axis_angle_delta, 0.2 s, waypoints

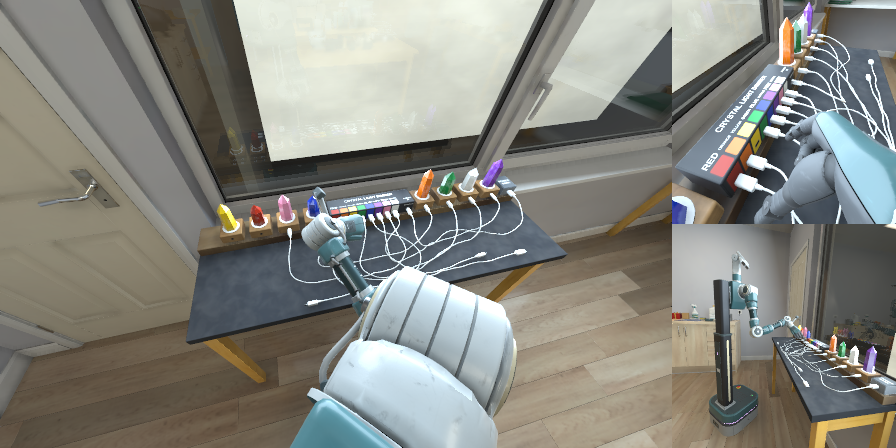R 351 -535 94, 43 -41 -80, -68 -73 1, 64, tips 15 -8 124, 15 98 126, 6 44 74, -10 40 66, -21 39 59. Base. Head -58 48. Camera 95 -71 694, 36 -56 -75, -84 -54 0

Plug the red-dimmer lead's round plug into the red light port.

position: -8.1 -3.7 0.0; rotation: -0.02 0.72 0.69 18.0; gripper: 4.3; thumb: 0.0 1.1 0.1; index: 0.1 -2.1 -1.8; middle: 0.0 0.1 -0.1; little: 0.0 0.1 -0.1
base: 0.0 0.0 0.0
head: 0.8 0.0
